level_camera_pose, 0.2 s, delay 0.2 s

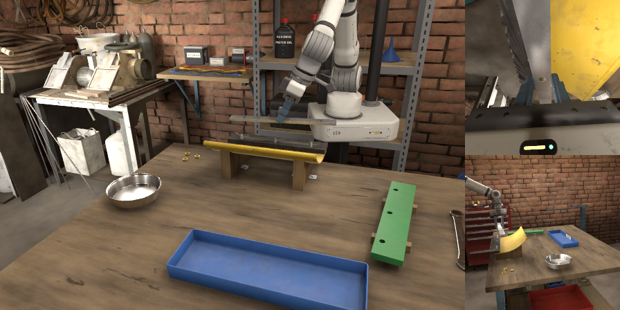R 132 355 1012, -41 91 12, -28 0 -96, 30. Base. Camera 529, -2 43 90, 100 4 0
R533589503459591512472500404030 B500500500

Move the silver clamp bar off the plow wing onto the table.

R542586481457590499502500400014
